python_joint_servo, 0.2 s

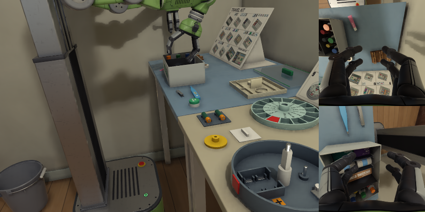R joints -16 -14 92 12 123 155 -44, 382 -72 931, -47 2 -88, -88 6 47, 73, tips 18 -45 147, 18 44 147, -18 44 147, -18 -45 147. L joints 15 -31 90 54 62 -150 -48, 440 291 995, 0 -1 -100, 8 100 -1, 45, tips 19 30 147, 18 -30 146, -18 -31 146, -18 31 147. Torso joints 773. Base. Camera 167 -1030 1147, 10 91 -41, 98 -16 -11
right.servo_j([-0.277, -0.251, 1.598, 0.208, 2.154, 2.709, -0.773])
right.gripper.move(0.073)
right.move_thumb(0.018, -0.045, 0.147)
right.move_index(0.018, 0.044, 0.147)
right.move_middle(-0.018, 0.044, 0.147)
right.move_ring(-0.018, -0.045, 0.147)
left.servo_j([0.256, -0.543, 1.575, 0.945, 1.077, -2.610, -0.836])
left.gripper.move(0.045)
left.move_thumb(0.019, 0.030, 0.147)
left.move_index(0.018, -0.030, 0.146)
left.move_middle(-0.018, -0.031, 0.146)
left.move_ring(-0.018, 0.031, 0.147)
torso.move(0.773)
base.move(0.000, 0.000, 0.000)

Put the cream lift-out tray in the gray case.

right.servo_j([-0.227, -0.308, 1.567, 0.357, 2.192, 2.692, -0.639])
right.gripper.move(0.055)
right.move_thumb(0.018, -0.034, 0.147)
right.move_index(0.018, 0.033, 0.147)
right.move_middle(-0.018, 0.033, 0.147)
right.move_ring(-0.018, -0.034, 0.147)
left.servo_j([0.256, -0.545, 1.575, 0.946, 1.077, -2.610, -0.835])
left.move_thumb(0.019, 0.031, 0.147)
